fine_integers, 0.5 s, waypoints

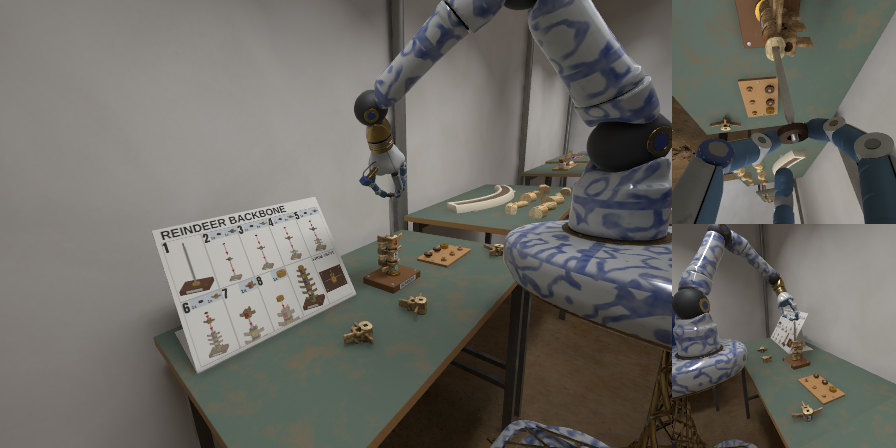R 497 131 1030, 22 -52 -83, 86 -29 41, 35, tips 0 -11 146, 26 15 147, -31 18 147. Base. Camera -63 756 1168, 78 -58 -26, -61 -79 -8
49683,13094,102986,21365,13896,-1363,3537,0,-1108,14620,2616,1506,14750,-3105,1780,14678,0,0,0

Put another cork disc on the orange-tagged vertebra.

49685,13100,95774,21546,13713,-1750,2090,0,-562,14378,1823,774,14454,-3109,1826,14680,27,1,-1
